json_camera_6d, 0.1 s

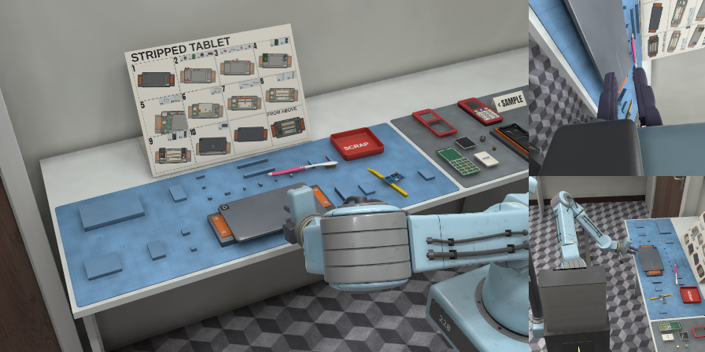R 54 86 1215, -35 -17 92, -18 -95 -24, 18. Base. Camera 877, -2 -80 -60
{"arm": {"position": [0.054, 0.086, 1.215], "rotation": [-0.919, 0.249, -0.305, -0.177, -0.953, -0.244], "gripper": 0.018}, "base": [0.000, 0.000, 0.000]}

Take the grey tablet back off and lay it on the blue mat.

{"arm": {"position": [0.054, 0.094, 1.223], "rotation": [-0.919, 0.250, -0.305, -0.147, -0.935, -0.324], "gripper": 0.018}, "base": [0.000, 0.000, 0.000]}
